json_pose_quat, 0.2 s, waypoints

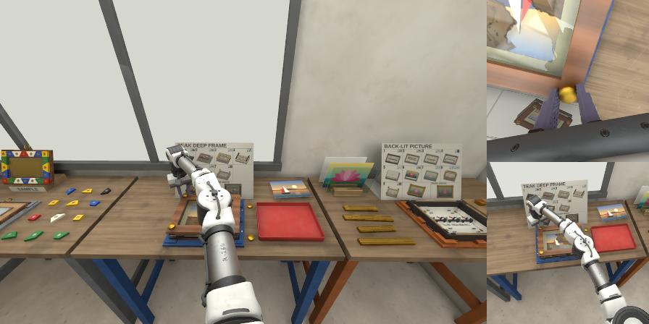R 888 289 72, 0 0 -100, -46 89 0, 26. Base. Camera 260 1 628, 86 1 -51, 1 -100 0
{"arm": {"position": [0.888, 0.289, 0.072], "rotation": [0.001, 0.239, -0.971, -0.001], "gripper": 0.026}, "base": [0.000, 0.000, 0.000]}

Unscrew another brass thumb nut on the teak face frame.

{"arm": {"position": [0.888, 0.290, 0.071], "rotation": [0.001, 0.247, -0.969, 0.000], "gripper": 0.034}, "base": [0.000, 0.001, -0.001]}
